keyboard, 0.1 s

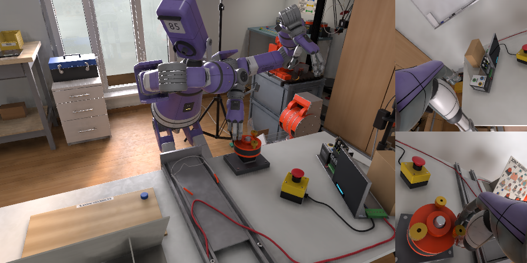R 147 555 929, 0 100 0, -16 0 -99, 17, tips 11 30 124, 25 62 125, 6 64 125, -11 43 56. L 427 354 1104, 0 100 0, -69 0 72, 96, tips 15 12 123, 21 -106 124, 4 -106 125, -13 -107 122. Base. Camera 688, -1 50 87, 100 1 0

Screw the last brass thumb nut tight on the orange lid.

R> q1 x15
